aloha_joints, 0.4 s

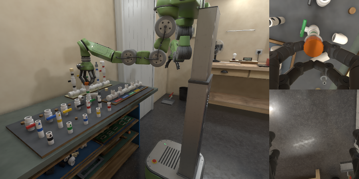R joints 62 -24 87 54 109 160 56, 259 -544 163, 0 0 -100, 99 -16 0, 126, tips 18 -74 147, 18 74 147, -18 74 147, -18 -74 147. L joints 22 12 68 31 54 -141 -133, 547 394 165, 0 3 -100, 97 26 1, 23, tips 19 18 146, 18 -21 145, -18 -6 142, -18 6 142. Torso joints 717. Base. Camera -234 993 417, 52 -79 -31, -84 -54 -2
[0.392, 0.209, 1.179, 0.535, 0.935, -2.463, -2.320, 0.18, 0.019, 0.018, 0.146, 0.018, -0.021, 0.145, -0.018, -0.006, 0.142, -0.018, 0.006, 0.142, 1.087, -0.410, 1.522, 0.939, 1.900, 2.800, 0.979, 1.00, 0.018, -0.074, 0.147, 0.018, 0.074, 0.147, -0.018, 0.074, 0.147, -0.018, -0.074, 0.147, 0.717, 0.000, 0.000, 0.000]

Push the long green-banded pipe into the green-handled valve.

[0.399, 0.219, 1.201, 0.497, 0.972, -2.491, -2.302, 0.21, 0.019, 0.020, 0.147, 0.018, -0.021, 0.146, -0.018, -0.008, 0.142, -0.018, 0.008, 0.142, 1.090, -0.410, 1.527, 0.934, 1.900, 2.801, 0.974, 1.00, 0.018, -0.074, 0.147, 0.018, 0.074, 0.147, -0.018, 0.074, 0.147, -0.018, -0.074, 0.147, 0.717, 0.000, 0.000, 0.000]
